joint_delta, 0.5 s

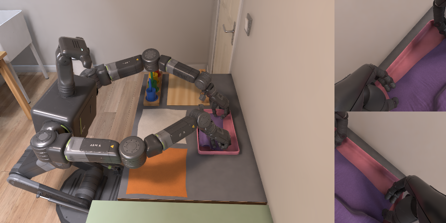R joints 101 1 -81 44 59 -65 39, 746 8 26, -1 0 -100, 99 13 -1, 19, tips 15 30 125, 24 64 125, 6 63 126, -10 40 66, -22 39 60. L joints 114 28 -112 56 95 -47 20, 753 218 26, -2 0 -100, -98 18 2, 18, tips 15 -30 125, 23 -63 126, 6 -63 125, -10 -40 66, -21 -39 59. Torso joints 135. Base. Camera 633 -726 891, -12 73 -67, 99 14 -4

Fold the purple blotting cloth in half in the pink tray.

R491496499493495509499499t500500500i500499500m500500500r500500500l500500500 L489498501494497507499499t500500499i500500500m500500500r500500501l500500500 B500500500
